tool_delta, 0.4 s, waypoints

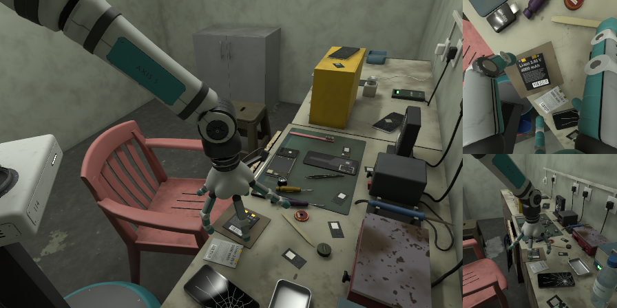R -20 496 463, 9 100 1, -34 3 -94, 129, tips 0 -72 147, 112 -36 130, 43 59 146, -43 59 147, -110 -36 132. Camera 560, -4 57 82, 100 6 0

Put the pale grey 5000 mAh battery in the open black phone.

R498522494501508448472t500510500i501500500m489486500r510486500l498499498
